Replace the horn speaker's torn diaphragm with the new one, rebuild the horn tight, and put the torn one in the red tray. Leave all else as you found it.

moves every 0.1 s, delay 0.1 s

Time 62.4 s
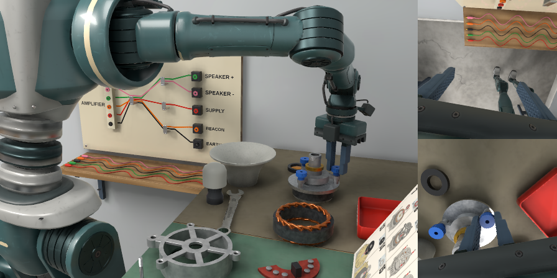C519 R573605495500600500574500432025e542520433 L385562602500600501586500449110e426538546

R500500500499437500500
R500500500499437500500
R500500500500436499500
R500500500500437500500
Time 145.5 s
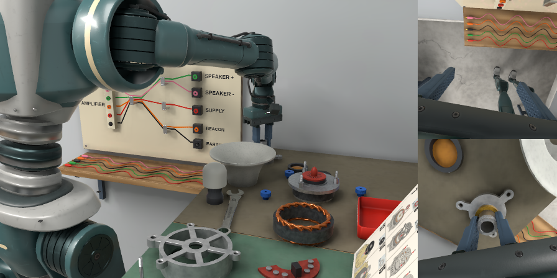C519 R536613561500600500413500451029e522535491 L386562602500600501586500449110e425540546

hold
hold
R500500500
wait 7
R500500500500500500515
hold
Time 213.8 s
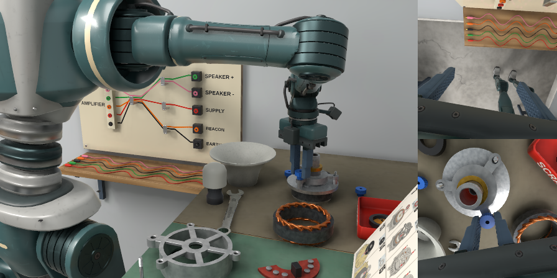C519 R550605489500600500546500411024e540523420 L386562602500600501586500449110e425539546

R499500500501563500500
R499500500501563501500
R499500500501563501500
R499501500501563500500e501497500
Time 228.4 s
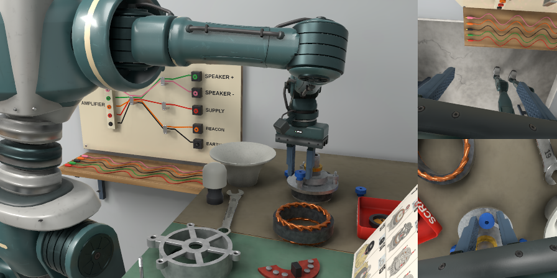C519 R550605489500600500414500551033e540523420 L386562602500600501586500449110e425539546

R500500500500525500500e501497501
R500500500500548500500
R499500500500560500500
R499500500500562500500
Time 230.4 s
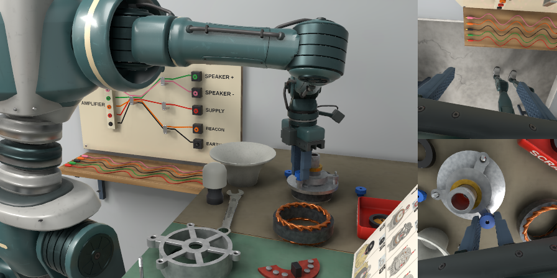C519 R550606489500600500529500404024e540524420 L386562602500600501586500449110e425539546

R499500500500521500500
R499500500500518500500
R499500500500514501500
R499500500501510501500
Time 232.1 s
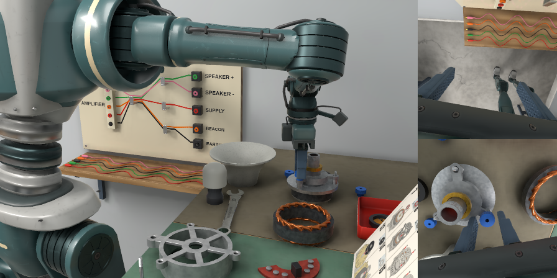C519 R550603489501600500493500400035e539524419 L386562602500600501586500449110e425539546

R500462522500484500500
R500478537499484500500
R500497547499484500500
R500508552500484500500
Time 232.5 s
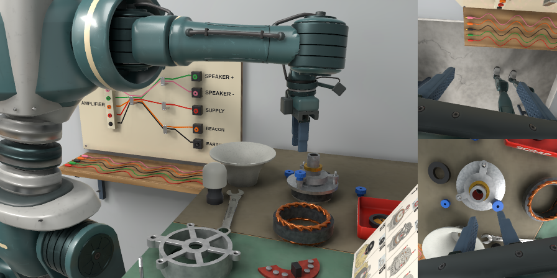C519 R550589497501600500514500401035e541522424 L385562602500600501586500449110e425539546

R501511551500484500500e503504551
R501516549500483500500e500503552
R500524543500483500500e496509546
R501536530500484499500e495515535
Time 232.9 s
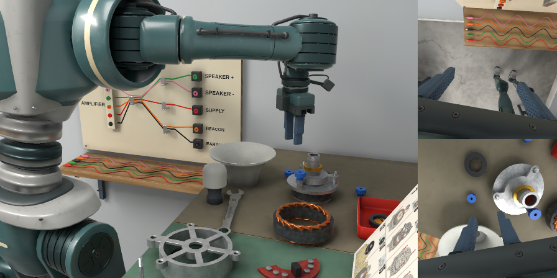C519 R550594518500600499537499407035e542524446 L386562602500600501586500449110e425539546

R501545515501484499500
R501546504501484500500
R500538501500485500500
R500523499500491499500
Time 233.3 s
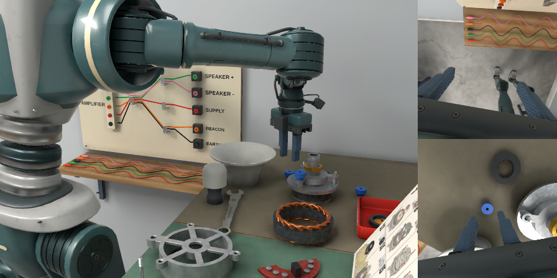C519 R551610527500600500558500418035e540531457 L386562602500600501586500449110e425540546

hold
hold
hold
R501507501
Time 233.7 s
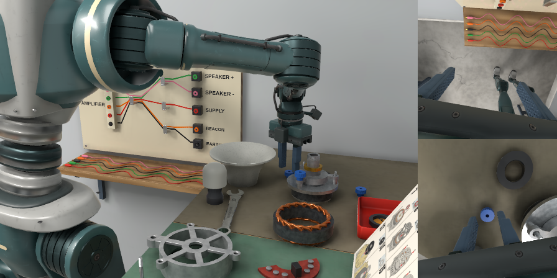C519 R550616527501600500564499423035e540533458 L385562602500600501586500449110e425540546

R501513501500501501500
R501512500
R501506500
R500502500
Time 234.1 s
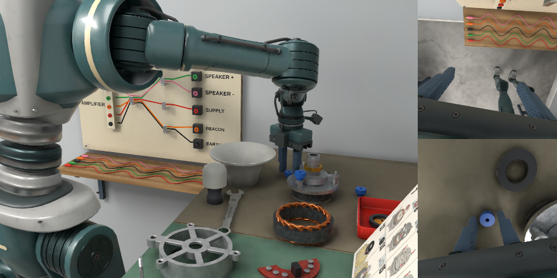C519 R551620527500600499563500423035e539535459 L386562602500600501586500449110e425540546

hold
R500500500500500500485
hold
hold
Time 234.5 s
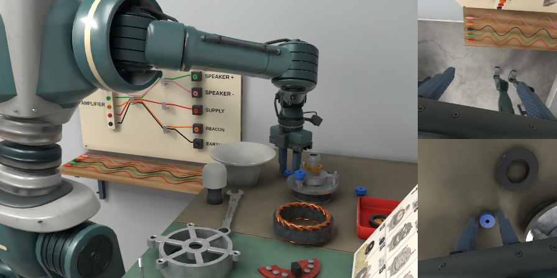C519 R551620527500600500563500423029e539535459 L385562602500600501586500449110e425540546

hold
hold
R500500500500500500493
R500500500500500500504
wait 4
R500493499500485500500
R501486498500470500500
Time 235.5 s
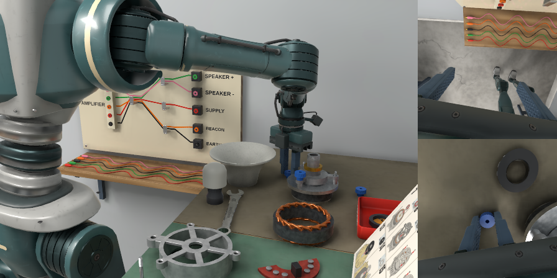C519 R551620527500600500564500423025e539535459 L386562602500600501586500449110e425540546

R502482496500457500500
R502483494500449500500
R503483493500445500500
R503482492500444500500
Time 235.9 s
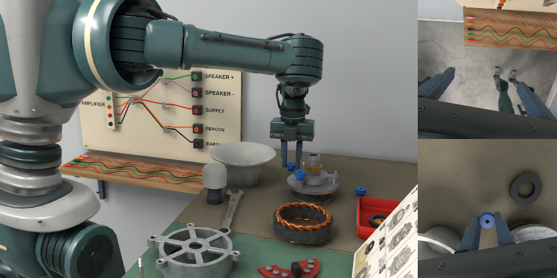C519 R552613525500600500597500477025e540533456 L386562602500600501586500449110e425540546

R504482490499444500500e503488489
R504482490499445500500
R504482489499444500500
R504482489500443500500
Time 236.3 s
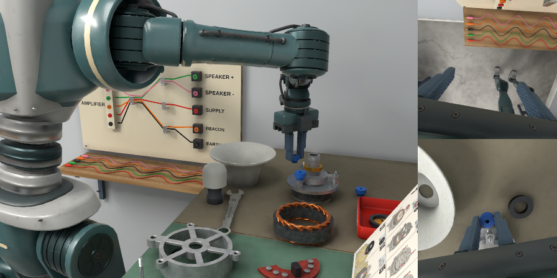C519 R553606521500600500584500554025e541528451 L385562602500600501586500449110e425539546

R504483489500444500500
R504482489499444500500
R504482489499444500500
R504484489499444500500
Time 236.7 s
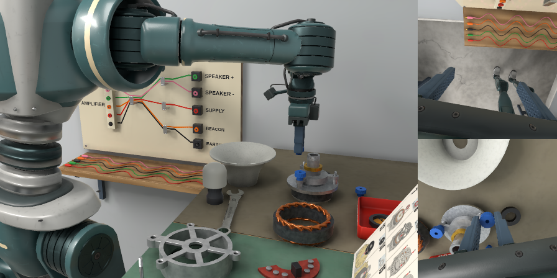C519 R555598516500600500521500598025e542526445 L386562602500600501586500449110e425539546

R505488488500444500500e501493489
R504493488500443500500e501493490
R503501491499444500500
R501507496499448500500
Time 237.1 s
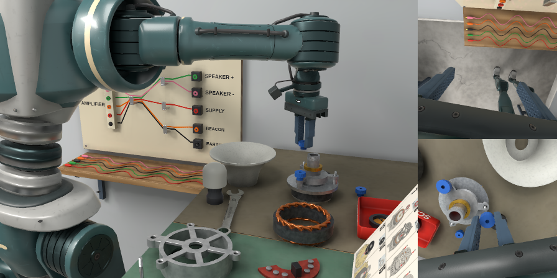C519 R557594512500600501444500583025e543523440 L386562602500600501586500449110e425540546

R501507499499467500500
R501503500500487500500
R500500500
hold
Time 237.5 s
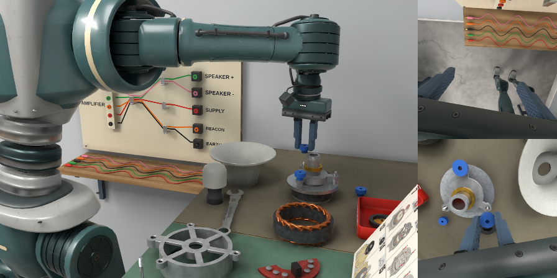C519 R557596511500600500416500555025e543524440 L386562602500600501586500449110e425540546

R500502500500500500500
R500508500
R500516500
R500518500
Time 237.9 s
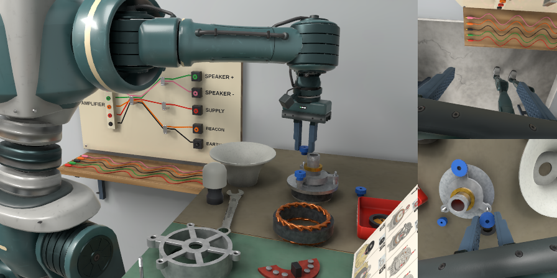C519 R557598511500600500416500555025e542524440 L385562602500600501586500449110e425540546

R501516500
R500511500
R500507500500504500500
R500503500500525500500
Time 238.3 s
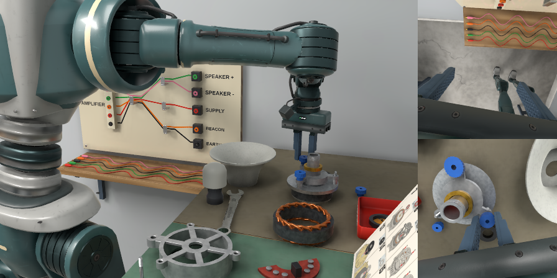C519 R557604511500600500417500555025e542526441 L386562602500600501586500449110e425540546

R500501500500548500500
R500501500501560500500
R500501500501562500500e500498500
R500501500500562500500
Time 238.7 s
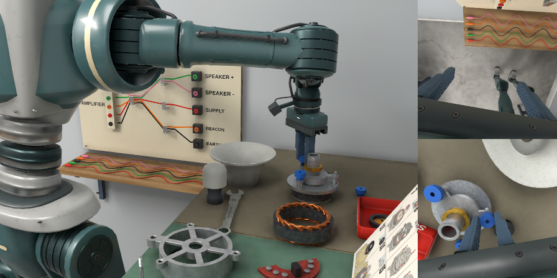C519 R557604511500600500468500595025e542527441 L385562602500600501586500449110e425540546

R500501500500563500500
R500501500501564500500
R500501500501564500500
R500501500501563500500
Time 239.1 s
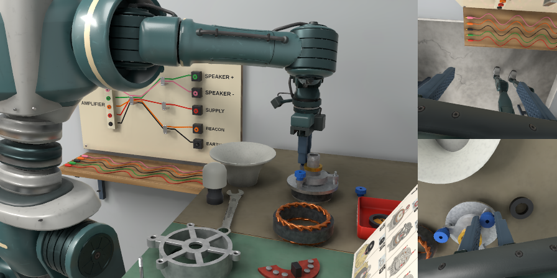C519 R557604511500600500555500584025e542527441 L385562602500600501586500449110e425539546

R500501500501563500500e500499499
R500501500501563500500
R500501500501564500500
R500501500501564500500
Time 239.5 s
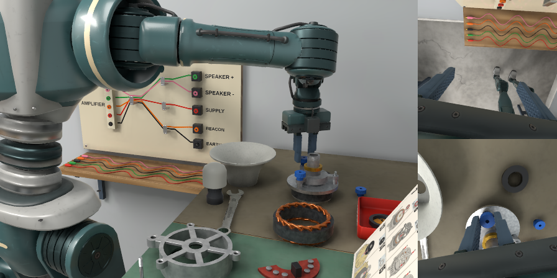C519 R557604511500600500600500510025e542527441 L385562602500600501586500449110e425539546

R500501500501563500500
R500501500500563500500e500498500
R500501500500563500500
R500501500500563500500
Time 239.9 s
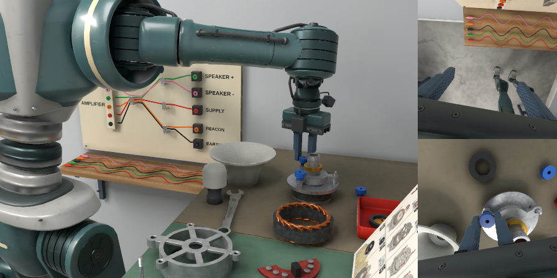C519 R557604511500600500570500428025e542527441 L385562602500600501586500449110e425539546

R500501500501563500500
R500501500501563500500
R500501500501563500500e500499499
R500501500501563501500
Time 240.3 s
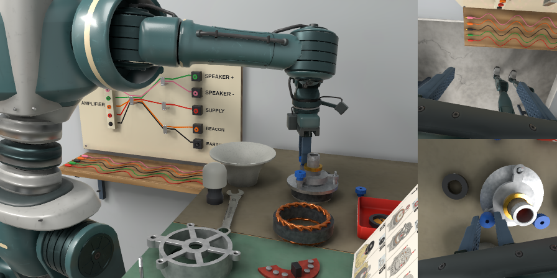C519 R557604511501600500487500401025e542528441 L385562602500600501586500449110e425539546

R500501500501563501500
R500501500501563500500
R500501500500559500500
R500501500500539500500
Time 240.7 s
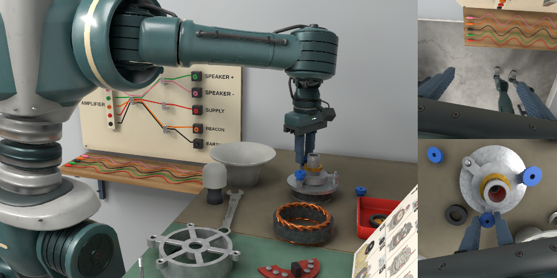C519 R557604511500600500414500448025e542528441 L385562602500600501586500449110e425539546

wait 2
R500501500500500500500
hold
R500501500500496500510
R500501500500475500508e500497499
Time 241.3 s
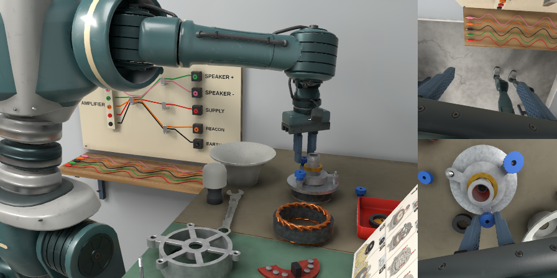C519 R557604511500600500405500469025e542528441 L385562602500600501586500449110e425539546

R500501500500452500500
R500499500500440500500
R500500500500437500500
R500500500500437500500
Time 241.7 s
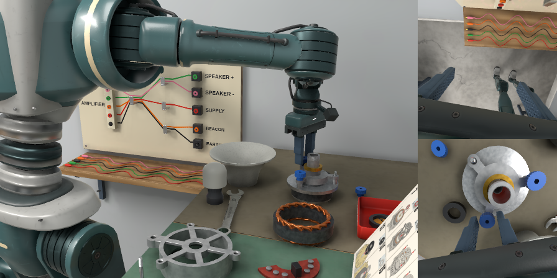C519 R557605511500600500435500424033e542528441 L385562602500600501586500449110e425539546

R500500500500436500500e500497500
R500499500499436500500
R500499501500437499500
R500501500500437500500
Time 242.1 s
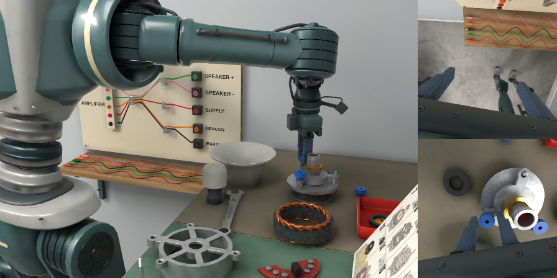C519 R557604511500600500519500402033e542527441 L386562602500600501586500449110e425539546

R501501499500436500500
R500500500499437500500
R500499500500436499500e501497502
R500499501500437500500
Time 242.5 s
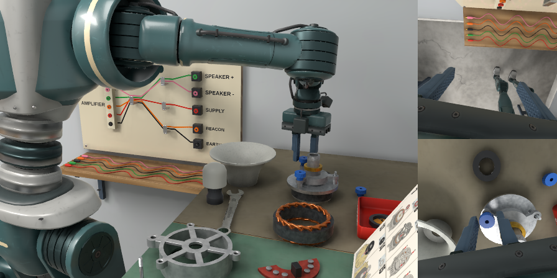C519 R557605511500600500589500455033e542528441 L386562602500600501586500449110e425539546

R500500500500437500500
R500500500499437500500
R500500499499437500500
R500500500500437500500
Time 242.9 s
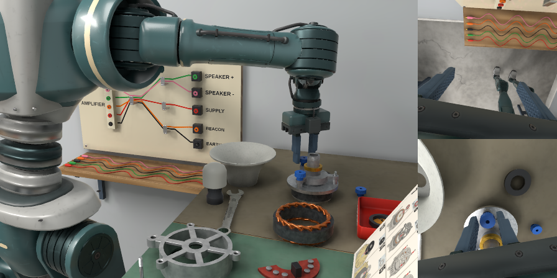C519 R557604511500600500591500541033e542527441 L386562602500600501586500449110e425539546

R500500500500437500500e500498499
R500500500500436500500
R500500501500436500500
R500501500499437500500
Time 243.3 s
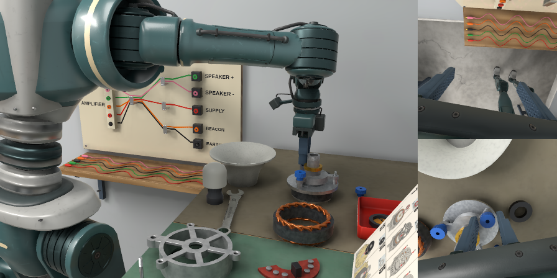C519 R557604511500600500524500597033e542527441 L386562602500600501586500449110e425539546

R500500500499438499500
R500499500500436500500e500498500
R500499500500445500488
R501500500500486500500
